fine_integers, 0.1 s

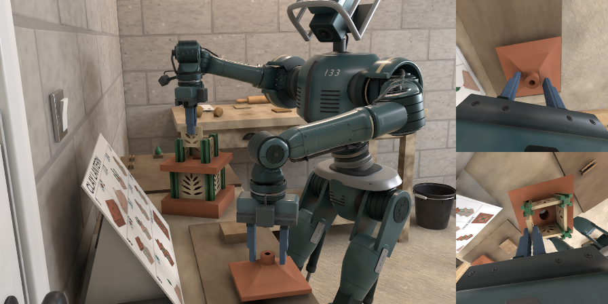R 490 -107 239, 0 -1 -100, -76 -65 1, 5. L 592 349 75, 1 0 -100, -69 72 -1, 46. Base. Camera 1089 965 479, -54 -81 -24, -83 56 -3
48954,-10656,23893,28436,-13170,12,534,59156,34892,7453,-11658,29101,-102,4647,0,0,0

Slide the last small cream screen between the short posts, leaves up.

48943,-10633,21393,28442,-13163,0,551,59155,34885,7462,-11654,29103,-104,4647,4,3,0
